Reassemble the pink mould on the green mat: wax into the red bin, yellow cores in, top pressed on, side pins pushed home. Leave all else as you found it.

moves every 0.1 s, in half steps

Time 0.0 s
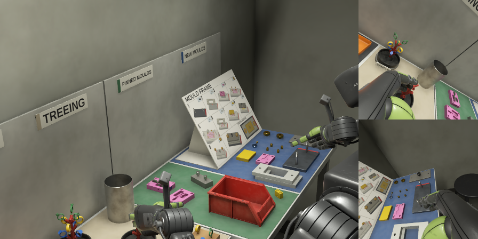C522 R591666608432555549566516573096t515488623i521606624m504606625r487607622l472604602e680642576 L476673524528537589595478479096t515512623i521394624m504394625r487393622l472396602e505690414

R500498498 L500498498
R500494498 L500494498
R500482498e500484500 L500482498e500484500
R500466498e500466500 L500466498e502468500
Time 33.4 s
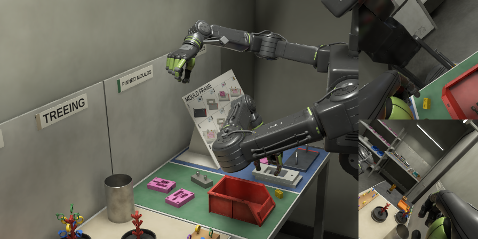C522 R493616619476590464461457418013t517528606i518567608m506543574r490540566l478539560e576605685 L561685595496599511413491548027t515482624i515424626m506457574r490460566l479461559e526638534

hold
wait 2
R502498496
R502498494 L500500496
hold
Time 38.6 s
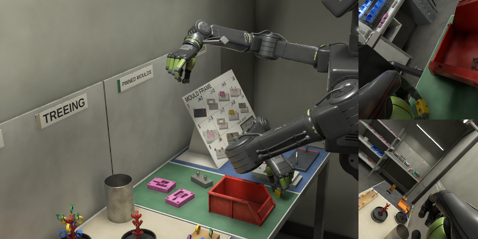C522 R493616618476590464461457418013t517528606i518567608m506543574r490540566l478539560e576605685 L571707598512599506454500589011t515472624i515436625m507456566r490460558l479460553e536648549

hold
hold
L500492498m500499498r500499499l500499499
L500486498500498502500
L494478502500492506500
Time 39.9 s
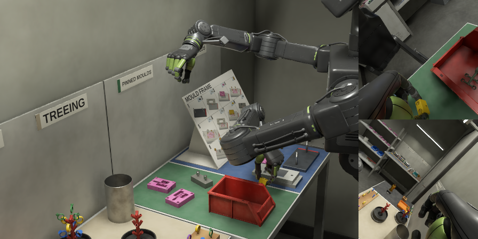C522 R493616618476590464461457418013t517528606i518567608m506543574r490540566l478539560e576605685 L559698604481598507427482566011t515472624i515436625m507455563r490458556l478458551e532642550

L469486515503468522500
L471486515505468520500
L471486513505468520500
L470488511505466520500
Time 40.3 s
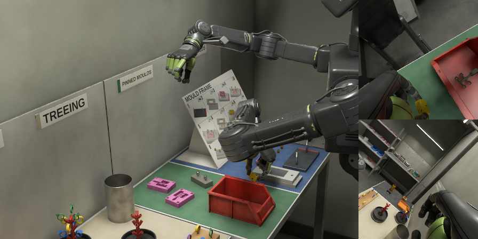C522 R493616618476590464461457418013t517528606i518567608m506543574r490540566l478539560e576605685 L552696608465594502417468546011t515472624i515436625m507455563r490458556l478458551e531639551

L470486511505466520500
L470486511505466518500
L471486513505468518500
L470486511507468518500
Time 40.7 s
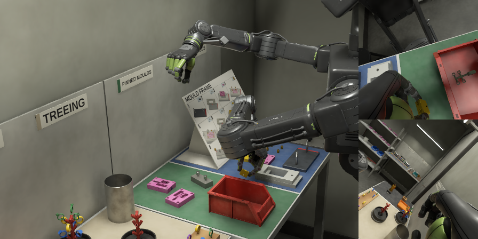C522 R493616618476590464461457418013t517528606i518567608m506543574r490540566l478539560e576605685 L545693611453588494414456524011t515472624i515436625m507455563r490458556l478458551e530637551

L470486511507466518500
L470486509507466516500e494484502
L472486509507466516500
L470486507507466516500
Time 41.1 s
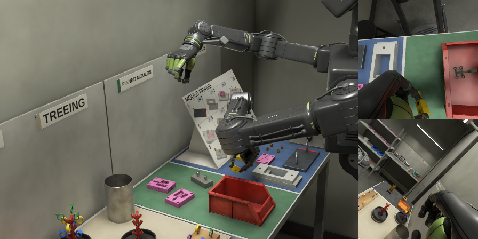C522 R493616618476590464461457418013t517528606i518567608m506543574r490540566l478539560e576605685 L538690613445582485417444499011t515472624i515436625m507455563r490458556l478458551e529634551

L470486509509466516500
L470486509509466516500
L470486507509466516500
L472486507511466516500
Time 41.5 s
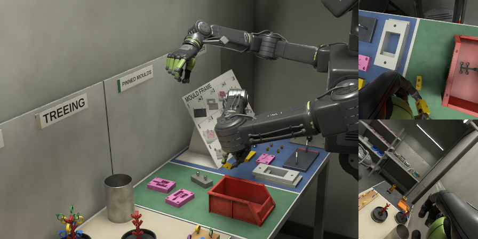C522 R493616618476590464461457418013t517528606i518567608m506543574r490540566l478539560e576605685 L532688615442578476425437479011t515472624i515436625m507455563r490458556l478458551e529633551

L472486507511466514500
L470486505511466514500
L470486505511466514500
L470488505511466514500
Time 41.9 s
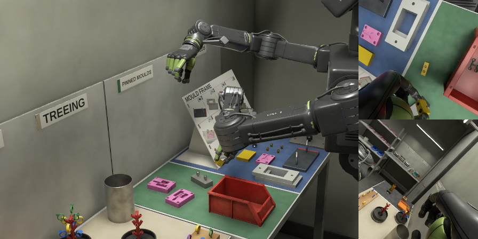C522 R493616618476590464461457418013t517528606i518567608m506543574r490540566l478539560e576605685 L524685616441573465443432454011t515472624i515436625m507455563r490458556l478458551e528632551

L470488505513466513500
L470486505513468513500
L470486505513468513500e494480502
L470488505515466513500e490470500
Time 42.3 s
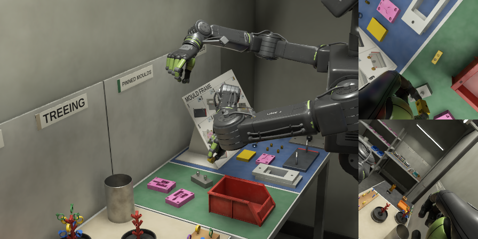C522 R493616618476590464461457418013t517528606i518567608m506543574r490540566l478539560e576605685 L518683618444571457463432436011t515472624i515436625m507455563r490458556l478458551e527630551

L470488505515466513500e494480500
L470490503515468511500e498494500
L472488505515468511500
L470488503517466511500
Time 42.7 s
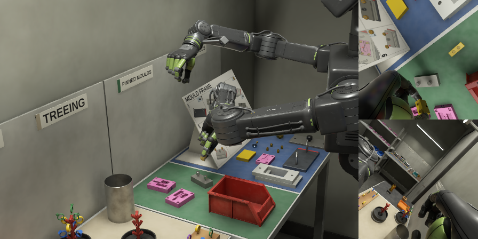C522 R493616618476590464461457418013t517528606i518567608m506543574r490540566l478539560e576605685 L512681619449571451484437424011t515472624i515436625m507455563r490458556l478458551e526627550

L470490503517468513500
L468492501517468513500
L468490501517468511500
L468490501519468511500
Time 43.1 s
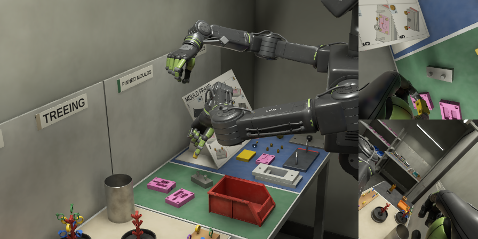C522 R493616618476590464461457418013t517528606i518567608m506543574r490540566l478539560e576605685 L504679620456573448513447416011t515472624i515436625m507455563r490458556l478458551e526627550

L470492501519468511500
L468494501519470513500
L468494501521470513500
L468494501521470511500
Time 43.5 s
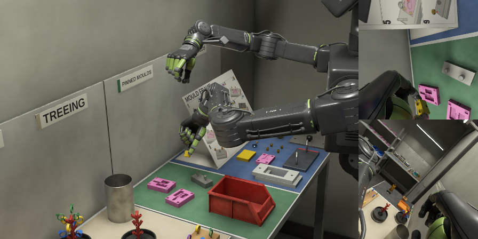C522 R493616618476590464461457418013t517528606i518567608m506543574r490540566l478539560e576605685 L497678621462577449537462415011t515472624i515436625m507455563r490458556l478458551e526628549

L468496499521470511500
L468498499521470513500
L466500499523470513500
L466502499523472513500
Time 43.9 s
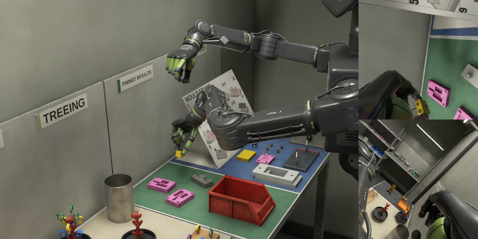C522 R493616618476590464461457418013t517528606i518567608m506543574r490540566l478539560e576605685 L490678622466581453558479422011t515472624i515436625m507455563r490458556l478458551e527630549

L466504497522472511500e502506500
L468510497525472513500
L466514495525474513500
L468528495525474513500
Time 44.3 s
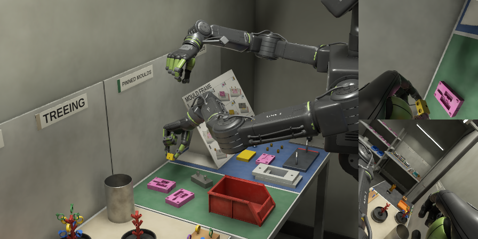C522 R493616618476590464461457418013t517528606i518567608m506543574r490540566l478539560e576605685 L483681622468586460574497433011t515472624i515436625m507455563r490458556l478458551e527633548

L468540495523476513500
L474554497521480511500
L480560497516484507500
L488552497510490506500
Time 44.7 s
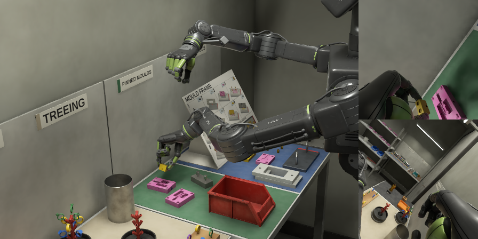C522 R493616618476590464461457418013t517528606i518567608m506543574r490540566l478539560e576605685 L477691622467589467583511446011t515472624i515436625m507455563r490458556l478458551e531640550

L496536496506496504500
L500516496
hold
hold
hold
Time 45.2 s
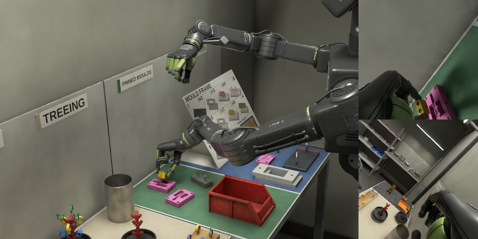C522 R493616618476590464461457418013t517528606i518567608m506543574r490540566l478539560e576605685 L475698622466589470585514449011t515472624i515436625m507455563r490458556l478458551e533642550

hold
L508506506500500502500
L515514511498500502500
L515518511498500502500
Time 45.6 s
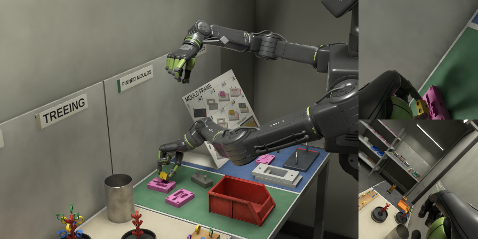C522 R493616618476590464461457418013t517528606i518567608m506543574r490540566l478539560e576605685 L477700624466589469585515449011t515472624i515436625m507455563r490458556l478458551e534643552

L508516504
L504514500
L502508498
L502504496
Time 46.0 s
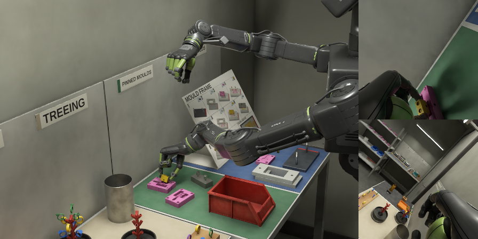C522 R493616618476590464461457418013t517528606i518567608m506543574r490540566l478539560e576605685 L477703624465588469585515449011t515472624i515436625m507455563r490458556l478458551e536644554

L502502496
L504502496
L506500496
L502498496494500490500
